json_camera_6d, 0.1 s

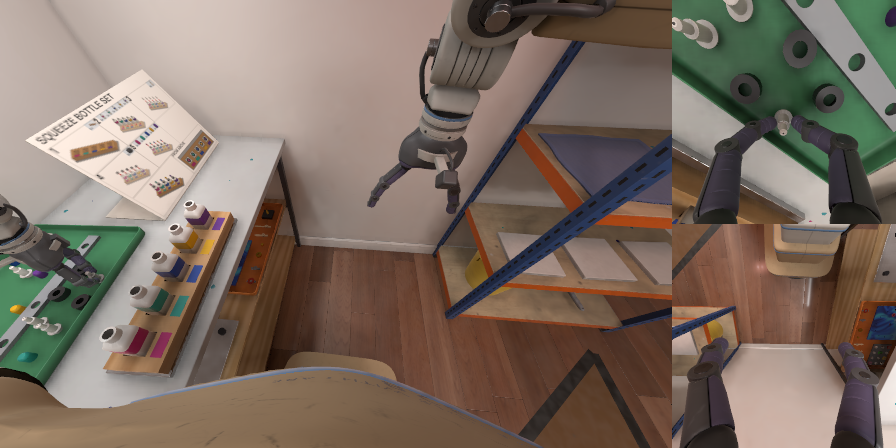R 142 -37 421, 0 62 79, -99 -9 7, 126, tips 0 -74 146, 0 74 147. L -590 123 540, 0 61 79, -69 -58 44, 16, tips 0 17 146, 0 -16 147. Base. Camera 1376, 0 -61 -79
{"right": {"position": [0.142, -0.037, 0.421], "rotation": [-0.109, 0.784, -0.612, -0.994, -0.085, 0.067], "gripper": 0.126, "thumb": [0.000, -0.074, 0.146], "index": [0.000, 0.074, 0.147]}, "left": {"position": [-0.590, 0.123, 0.540], "rotation": [-0.727, 0.540, -0.424, -0.686, -0.576, 0.444], "gripper": 0.016, "thumb": [0.000, 0.017, 0.146], "index": [0.000, -0.016, 0.147]}, "base": [0.000, 0.000, 0.000]}

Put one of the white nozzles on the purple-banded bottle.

{"right": {"position": [0.142, -0.037, 0.421], "rotation": [-0.109, 0.784, -0.611, -0.994, -0.086, 0.066], "gripper": 0.126, "thumb": [0.000, -0.074, 0.146], "index": [0.000, 0.074, 0.147]}, "left": {"position": [-0.590, 0.125, 0.543], "rotation": [-0.727, 0.540, -0.424, -0.686, -0.577, 0.442], "gripper": 0.008, "thumb": [0.000, 0.012, 0.146], "index": [0.000, -0.011, 0.147]}, "base": [0.000, 0.000, 0.000]}
